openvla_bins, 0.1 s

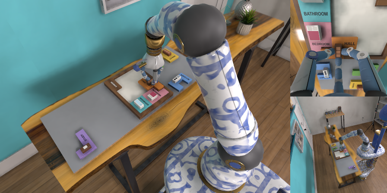R 32 -76 835, -1 67 74, -20 -73 65, 16, tips 0 -18 145, 14 7 144, -12 7 143. Base. Camera 658, -2 -64 -77

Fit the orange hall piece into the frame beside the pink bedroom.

128 129 129 128 128 128 1 128 128 128 128 128 128 128 128 128 128 128 128
